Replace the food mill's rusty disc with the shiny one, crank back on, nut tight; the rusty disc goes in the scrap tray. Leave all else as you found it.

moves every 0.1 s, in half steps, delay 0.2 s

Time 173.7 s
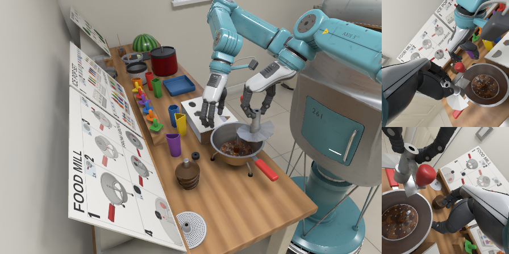C539 R511607396500600501435500424052t515513624i524580625m506580626e523550487 L538590372500600500597500522014t515467625i523439625m506438626e589546309

R557504492500568500500e499454414 L538502433
R552508492500566500500e499462408 L524502455
R538522495498548499500 L510502478
R525532497500528500500
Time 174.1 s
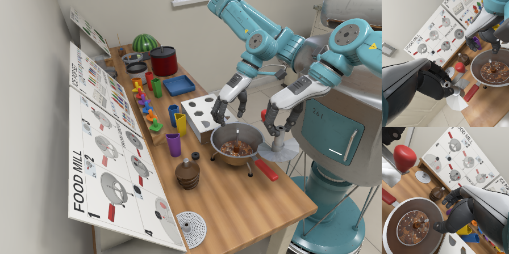C539 R523607395499600500407500464052t515513624i524580625m506580626e523540471 L546591358500600500597500522014t515467625i523439625m506438626e600550296

R511524500501514498500 Lt500480493i499509497
hold
hold
hold
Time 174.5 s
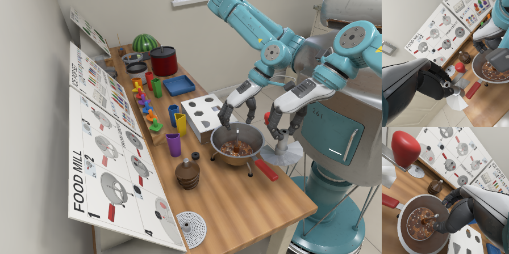C539 R526612394500600500403500478052t515513624i524580625m506580626e523539463 L547591357500600500597500522013t514467624i524439625m506438626e601550295

R500524500t500506500i500495500m500495500
R500550500
R500578500t500505500i500495500m500495500
R500588500t500504500i500495500m500495500e476536461 Lt503480493
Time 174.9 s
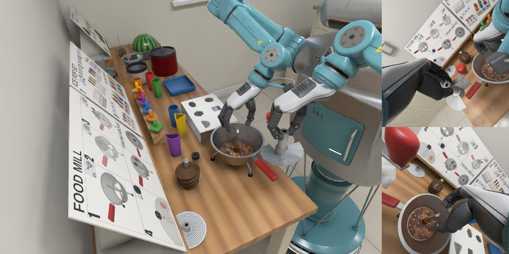C539 R526617394500600501403500477044t515517624i524577625m506577626e521542461 L547591357500600500597500522013t513467624i524440625m506438626e601550295

R500578500t500504500i500496500m500495500
R500558500t500504500i500496500m500495500
R500544500t500504500i500496500m500495500
R500532500t500504500i500496500m500495500
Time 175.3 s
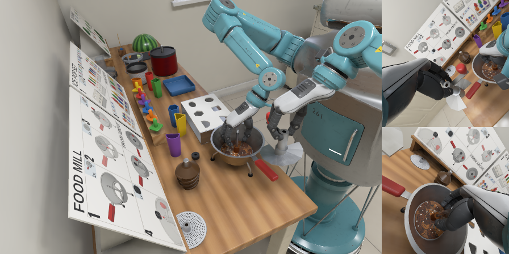C539 R526633394500600501403500477034t515522624i524571625m506571626e517549454 L547591357500600500597500522013t514467624i524440625m506438626e601550295

R500518500t500504500i500496500m500495500
Rt500504500i500496500m500495500
Rt500504500i500496500m500495500
Rt500505500i500496500m500494500 Lt504480493
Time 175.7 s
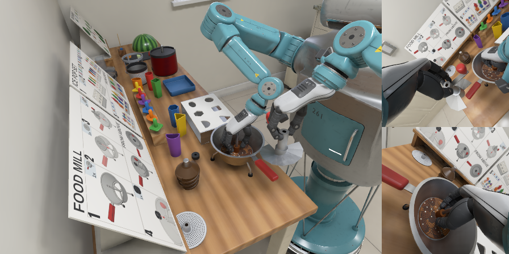C539 R526637394500600500403500477024t515526624i524566625m506564626e515552452 L547591357500600500597500522013t514467624i524440625m506438626e601550295

Rt500505500i500496500m500494500
Rt500504500i500496500m500494500
Rt500499500i500496500m500500499
Ri500496500
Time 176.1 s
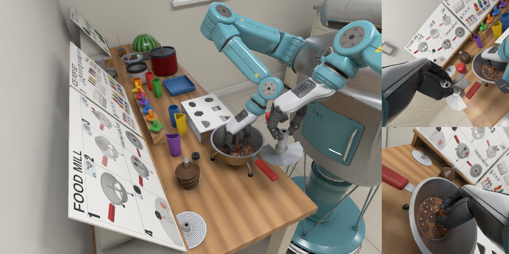C539 R526637394500600500403500477015t515530625i524561625m506559626e515552452 L547591357500600500597500522013t515467624i524439625m506439626e601550295

R500496500
R500472500t500508498i499498499m500495499
R500442500t501512497i499497498m500493498
R502416501t501510498i499498499e526448538
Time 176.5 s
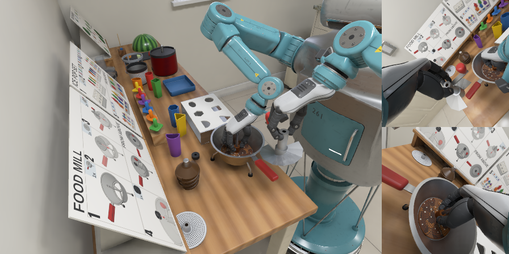C539 R526635394500600500403500477014t515530624i524559625m506559625e516551453 L547591357500600500597500522013t515467624i524439625m506439626e601550295

R500402500t501506499i500499500e533444543
R500396500t500506498i500499499m500498499e534450545
R495400507t500507497i500498499m500498499e532462551
R483422538500506500500t500508497i499497499m500496499e514494574
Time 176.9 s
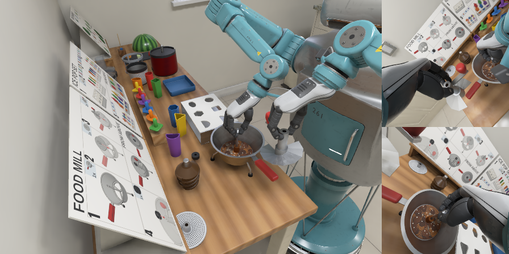C539 R526616394500600500403500477001t516539623i523556624m506553623e522540462 L547591357500600500597500522013t515467624i524439625m506439626e601550295

R469448576500510500500t501506498i499497499e502526601
R455478607500514500500t499492503i501504502m500502502
R450496620500516500500t499495503i501501502m500499502e507576631
R448504626502518501500t499497503
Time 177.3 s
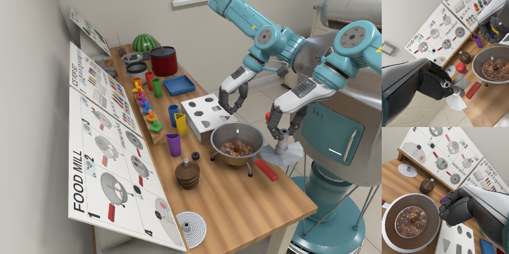C539 R520604408500600499401500484000t516542621i523555624m506552624e524544482 L547591357500600500597500522013t515467624i524439625m506439626e601550295

R447506627502518501500t500501501i500496500
R448506626502518501500t500504500i500495500
R448506626502518501500t500504500i500495500 Li498510496
R448506626502518501500t500504499i500499499m500498499
